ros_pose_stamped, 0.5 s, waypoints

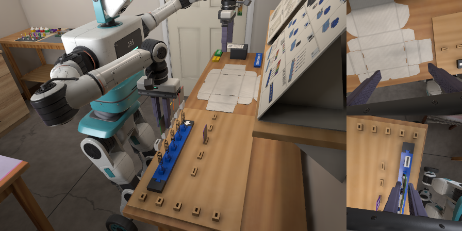R 370 -225 202, 1 0 -100, -100 -3 -1, 20. L 466 362 284, 0 0 -100, 0 -100 0, 128. Base. Camera 692 -838 700, -35 75 -56, 93 37 -8
right_pose: {position: {x: 0.3698, y: -0.2251, z: 0.2015}, orientation: {x: -0.717, y: 0.697, z: -0.002, w: 0.002}}
right_gripper: {position: 0.0201}
left_pose: {position: {x: 0.4662, y: 0.3624, z: 0.2837}, orientation: {x: 1.000, y: 0.001, z: 0.000, w: 0.001}}
left_gripper: {position: 0.1280}
base: {forward: 0.0000, left: 0.0000, turn_left: 0.000}

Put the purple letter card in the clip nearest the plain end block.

right_pose: {position: {x: 0.3712, y: -0.2229, z: 0.2277}, orientation: {x: -0.717, y: 0.697, z: -0.003, w: 0.002}}
left_pose: {position: {x: 0.4662, y: 0.3621, z: 0.2839}, orientation: {x: 1.000, y: 0.001, z: 0.000, w: 0.001}}
